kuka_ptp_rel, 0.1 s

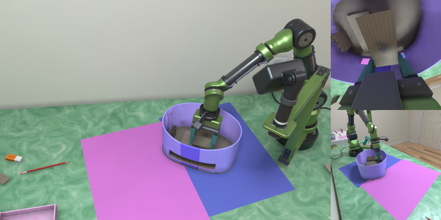R joints -53 23 2 106 -8 52 110, 235 361 103, 0 14 -99, -96 -28 -4, 65. Camera -122 1076 971, 44 -60 -67, -79 -61 2

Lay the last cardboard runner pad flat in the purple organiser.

PTP_REL {A1 -0.24, A2 0.84, A3 0.21, A4 2.82, A5 1.51, A6 -4.34, A7 1.13}
GRIP(62.7)
